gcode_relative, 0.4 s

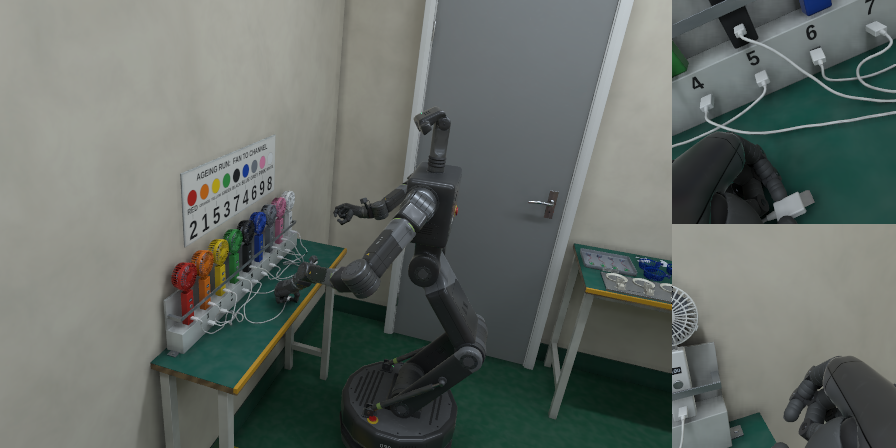R 444 -249 161, 67 33 -66, 67 -66 34, 9, tips 17 30 106, 18 64 108, 6 43 74, -10 40 66, -21 39 59. L 459 260 -4, 2 -28 -96, -100 -6 0, 5, tips 18 -32 106, 19 -60 108, 6 -43 74, -10 -40 66, -22 -39 60. Base. Camera -188 1802 1023, 27 -88 -38, -95 -32 7

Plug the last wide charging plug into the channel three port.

T1 G91 G1 X0.0 Y0.0 Z0.0 A0.0 B0.0 C0.0 S9.0
T2 G91 G1 X0.0 Y0.1 Z1.7 A0.0 B0.0 C0.0 S0.0
T2 M100 (thumb) 0.6 -6.1 -2.2
T2 M100 (index) 0.6 4.7 -2.7
T2 M100 (middle) 1.1 0.2 -3.2
T2 M100 (ring) 0.1 0.2 -3.4
T2 M100 (little) 1.0 -0.1 -3.3
